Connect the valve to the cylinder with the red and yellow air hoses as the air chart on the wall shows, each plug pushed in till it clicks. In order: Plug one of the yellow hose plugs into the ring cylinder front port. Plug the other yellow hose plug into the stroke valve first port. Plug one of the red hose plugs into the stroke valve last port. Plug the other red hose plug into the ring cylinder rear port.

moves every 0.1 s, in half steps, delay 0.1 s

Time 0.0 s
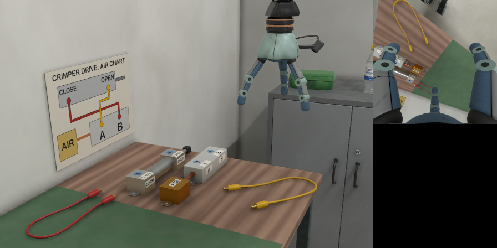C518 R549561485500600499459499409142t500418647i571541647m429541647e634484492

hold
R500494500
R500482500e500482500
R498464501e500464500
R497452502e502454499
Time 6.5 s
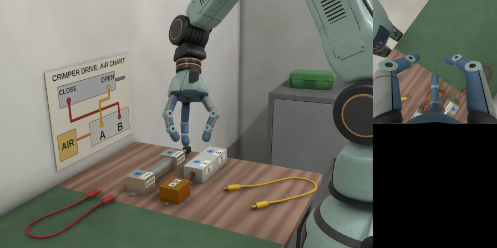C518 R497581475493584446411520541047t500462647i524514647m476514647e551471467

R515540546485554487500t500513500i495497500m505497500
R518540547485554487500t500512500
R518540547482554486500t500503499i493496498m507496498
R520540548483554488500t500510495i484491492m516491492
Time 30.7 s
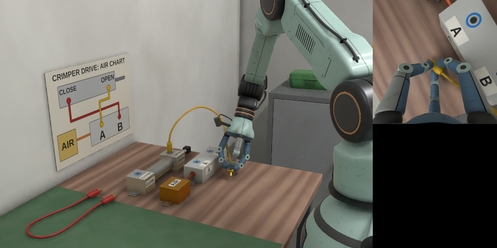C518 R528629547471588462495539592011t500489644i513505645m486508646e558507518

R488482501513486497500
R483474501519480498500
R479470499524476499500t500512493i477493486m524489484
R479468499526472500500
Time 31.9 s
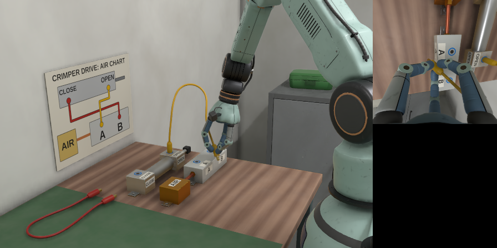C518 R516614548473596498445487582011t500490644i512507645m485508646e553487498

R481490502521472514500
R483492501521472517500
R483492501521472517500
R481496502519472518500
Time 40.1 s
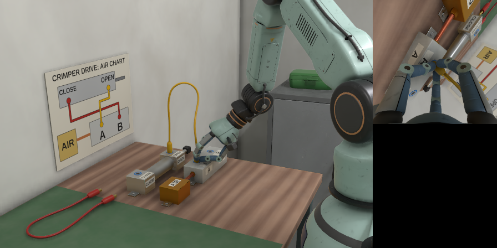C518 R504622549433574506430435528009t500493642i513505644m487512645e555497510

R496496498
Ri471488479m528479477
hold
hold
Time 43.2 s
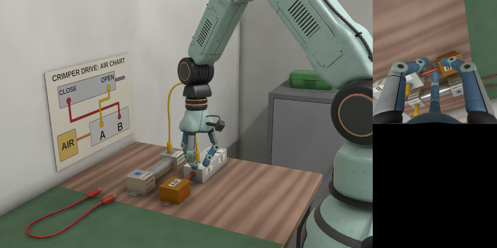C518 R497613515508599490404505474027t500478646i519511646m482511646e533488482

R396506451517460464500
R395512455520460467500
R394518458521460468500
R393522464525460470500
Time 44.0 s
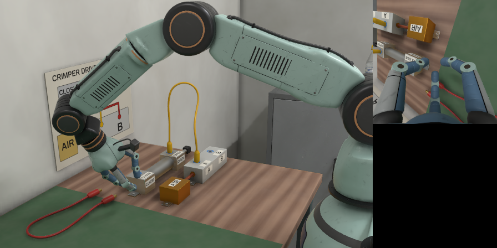C518 R453620500545579542448561440027t500478646i519511646m482511646e496530459

R429536499526470488500
R447530503519476493500
R465524507515484496500
R484512505
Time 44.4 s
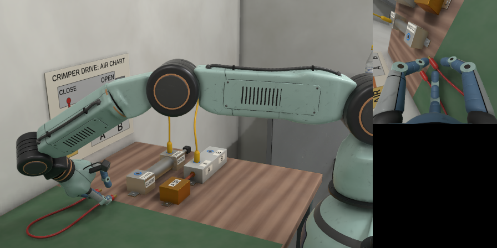C518 R438627500541566563465575444027t500478646i519511646m482511646e492552453

R495504504503498500500
hold
hold
hold
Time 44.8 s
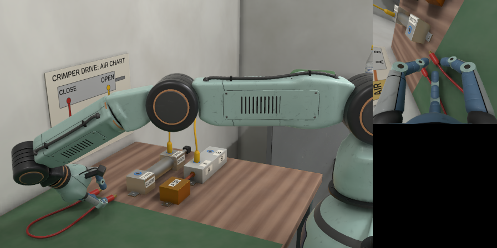C518 R437628500540565565466576445027t500478646i519511646m482511646e491553453

hold
R502502503
R505504506
R505504509
R505504509
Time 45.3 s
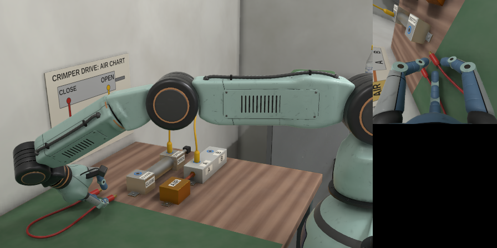C518 R438628501540565565466576445027t500478646i519511646m482511646e492553453

R505506509
R503506508
R503504508500498500500
R503504508
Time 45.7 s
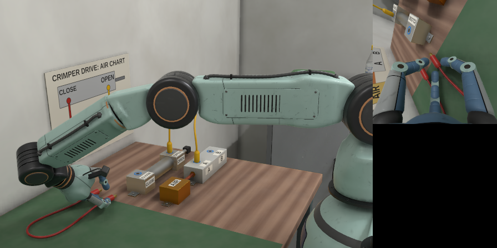C518 R438629503540565565467576445027t500478646i519511646m482511646e492552454

R505504509
R505506509
R505506509
R503506508
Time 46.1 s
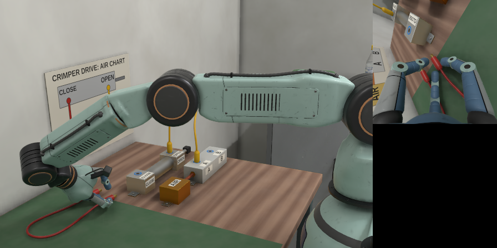C518 R439630505539564566467576445027t500478646i519511646m482511646e492551455

R503504508
R505506509
R505506509
R503506508
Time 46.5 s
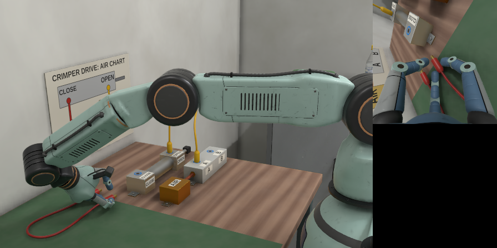C518 R440632507539565565467576445027t500478646i519511646m482511646e492552457

R501506504
R500506503m499500501
R498506504
R498506504
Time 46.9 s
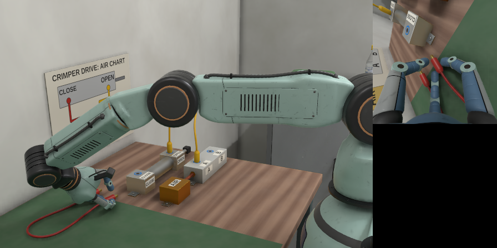C518 R440633508539565565467576445028t500478646i519511646m481511647e492553457

R498504504
R501504504
R501506504
R499506506
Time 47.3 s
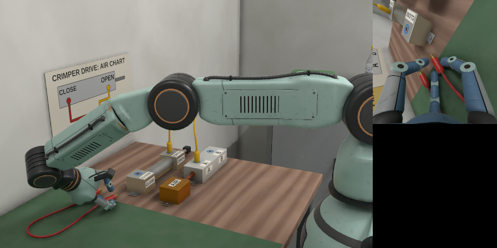C518 R440634509539565566467576445027t500478646i519510646m481510647e492554457

R500500500m500502500
hold
Rm499502500
hold
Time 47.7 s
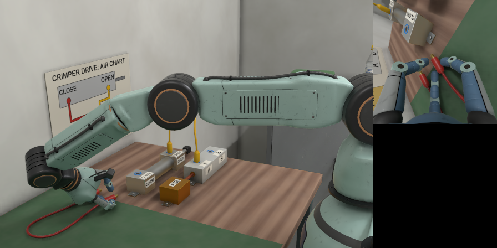C518 R440634509539565565467576445027t500478646i519510646m481510646e492554457

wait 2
R500502500t500501500m500501500
R500504500t500503499i496498499m504498499
R500506500t500507498i491496497m508496497
R500508500t500508497i489495495m511495495
R500506500t500507497i491496496m509496496
R500504500t500502499i495499498m505499498
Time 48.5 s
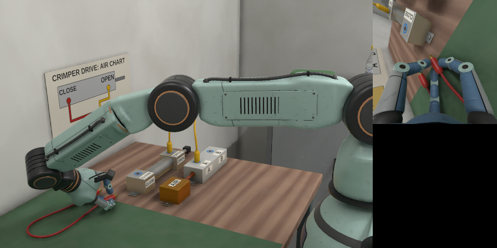C518 R440635509539565565467576445015t500485644i515506644m485506644e492555457

R500504500t500502499i492498497m508498497
hold
R501504502t500503499
R501504502
Ri492500497
hold
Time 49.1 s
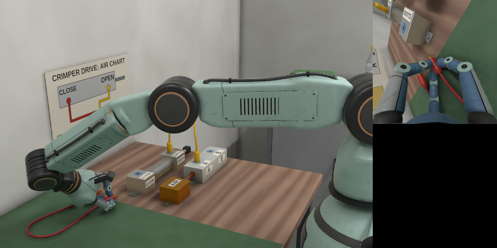C518 R440635509539564566467576445014t500486644i514505644m485505644e492556457

R501498502m508500497
R501492502
R498484501
R500480500m508498497
R500486500t500501500i491498497
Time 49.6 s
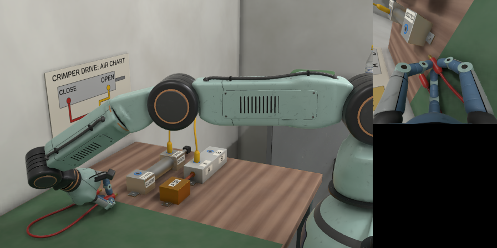C518 R440633509539565565467576445013t500487644i514506644m486506644e492553457

hold
Rm509498497
hold
R503498498498500501500
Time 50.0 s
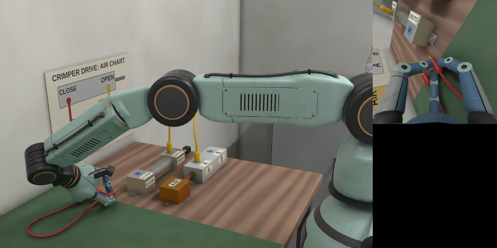C518 R440632509539565565467576445014t500487644i514506645m485506645e492552457

R520494487494500505500m509498496
R540488474489500509500
R566480461484502512500
R584478455478504514500
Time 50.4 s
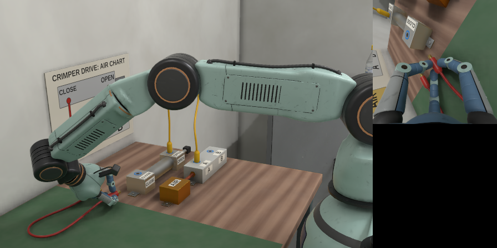C518 R446630505536570562464572441014t500487644i514506645m486506645e495533457

R595474457475504517500
R600474463475504517500i491499496
R602474472475504517500
R602474482475504517500
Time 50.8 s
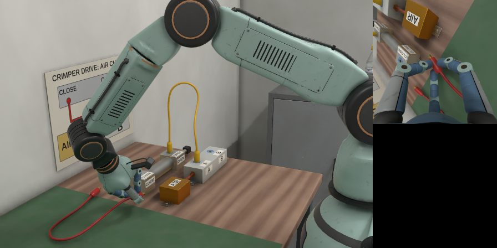C518 R467625496527583548454555431014t500487644i514506645m486506645e507505459

R602474492475504517500
R605474502477504516500
R602476514478504514500
R602476524478504514500
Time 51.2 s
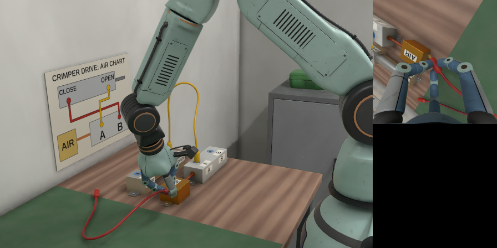C518 R489620495516593533446536424014t500487644i514506645m486506645e525487463

R599478537478504514500
R595478548479504516500
R590480557481504515500
R583482562483504513500
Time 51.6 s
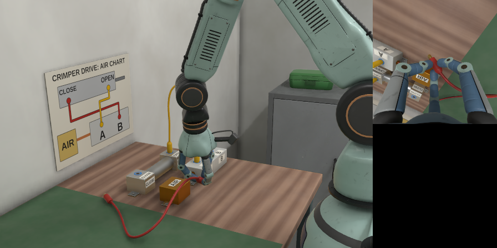C518 R510616503505598517441517421014t500487644i514506645m486506645e542477471

R561488556487502510500i490499496
R544490547491502507500
R533492540492502506500
R533494543492502506500
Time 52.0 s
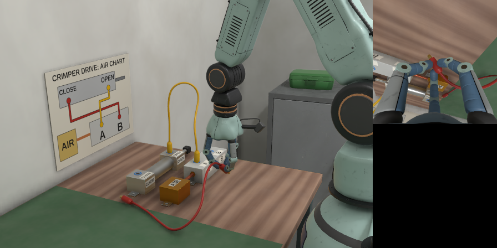C518 R522613514498600508438505422014t500487644i514506645m486506645e551475477

R543494563489502509500
R550492585487504513500
R547492597485504514500
R537494603485504517500
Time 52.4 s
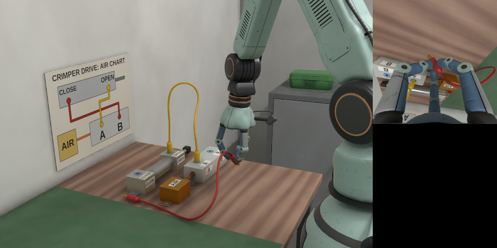C518 R531611529490599499436493423014t500487644i514506645m486506645e558478487

R525496604483506518500m510499496
R515500607482506519500
R496504606482506522500
R479508600480508523500i490498495m509498496
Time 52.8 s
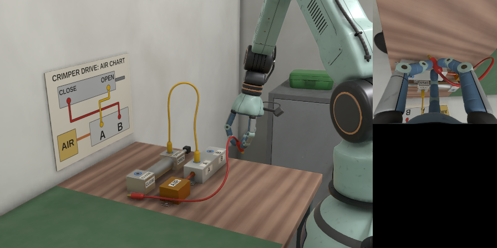C518 R535610552476596486436474428014t500487644i514506645m486507645e563489505

R460512586480508526500
R445514570479508529500t500500499
R441514551481508527500t500499500
R440514531484506525500i489499495
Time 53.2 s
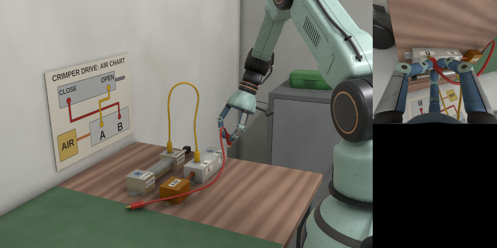C518 R525613569457586473439451438014t500487644i514506645m486507645e564507520

R447512516487504520500
R459508506491502515500t500501500
R478504502496502508500m509497495
hold
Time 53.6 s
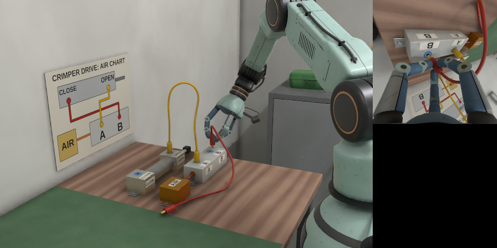C518 R515614572446578467445438444014t500486644i514505645m486507645e562515524

R500500500
R500500500498500501500
R500500500i489500495m508497496
hold
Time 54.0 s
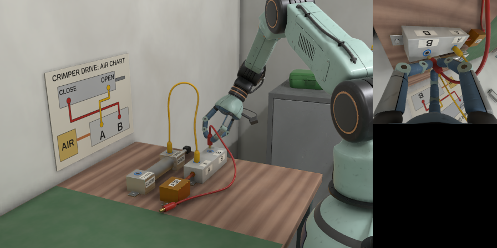C518 R515615572445577467445437445014t500486644i514505645m486507644e563516524

hold
Rm509497496
hold
R501502502496500498500
